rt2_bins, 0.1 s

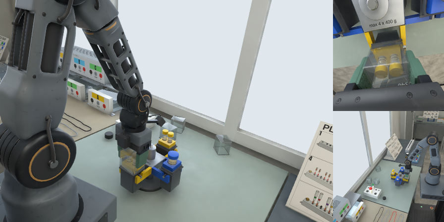R 323 -55 144, 0 0 -100, -21 -98 0, 61. Base. Camera -191 -369 591, 83 35 -43, 43 -90 9

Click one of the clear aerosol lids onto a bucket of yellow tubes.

0 128 128 128 128 128 128 59 128 128 128
